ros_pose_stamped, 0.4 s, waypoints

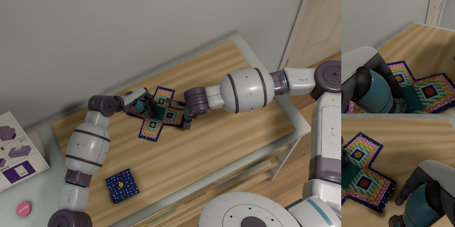R 669 -75 57, -20 33 -92, 68 -63 -37, 12, tips 21 35 154, 23 80 155, 9 54 93. L 803 34 38, -37 -37 -85, -72 70 1, 3, tips 22 -42 153, 24 -75 155, 9 -54 93. Base. Camera 124 154 1342, 43 -12 -90, -44 -89 -9
right_pose: {position: {x: 0.6688, y: -0.0747, z: 0.0565}, orientation: {x: -0.902, y: -0.385, z: 0.029, w: 0.193}}
right_gripper: {position: 0.0118}
right_thumb: {thumb_x: 0.0209, thumb_y: 0.0351, thumb_z: 0.1535}
right_index: {index_x: 0.0234, index_y: 0.0803, index_z: 0.1547}
right_middle: {middle_x: 0.0086, middle_y: 0.0543, middle_z: 0.0926}
left_pose: {position: {x: 0.8028, y: 0.0339, z: 0.0380}, orientation: {x: 0.375, y: -0.887, z: 0.101, w: 0.251}}
left_gripper: {position: 0.0027}
left_thumb: {thumb_x: 0.0217, thumb_y: -0.0415, thumb_z: 0.1534}
left_index: {index_x: 0.0237, index_y: -0.0749, index_z: 0.1548}
left_middle: {middle_x: 0.0086, middle_y: -0.0543, middle_z: 0.0929}
base: {forward: 0.0000, left: 0.0000, turn_left: 0.000}

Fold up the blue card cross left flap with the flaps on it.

right_pose: {position: {x: 0.6741, y: -0.0729, z: 0.0405}, orientation: {x: -0.899, y: -0.393, z: 0.033, w: 0.189}}
right_gripper: {position: 0.0119}
right_thumb: {thumb_x: 0.0211, thumb_y: 0.0356, thumb_z: 0.1531}
right_index: {index_x: 0.0231, index_y: 0.0799, index_z: 0.1547}
right_middle: {middle_x: 0.0085, middle_y: 0.0543, middle_z: 0.0931}
left_pose: {position: {x: 0.8027, y: 0.0335, z: 0.0295}, orientation: {x: 0.374, y: -0.887, z: 0.101, w: 0.251}}
left_gripper: {position: 0.0068}
left_thumb: {thumb_x: 0.0179, thumb_y: -0.0381, thumb_z: 0.1543}
left_index: {index_x: 0.0236, index_y: -0.0746, index_z: 0.1546}
left_middle: {middle_x: 0.0085, middle_y: -0.0536, middle_z: 0.0928}
base: {forward: -0.0001, left: 0.0003, turn_left: 0.000}
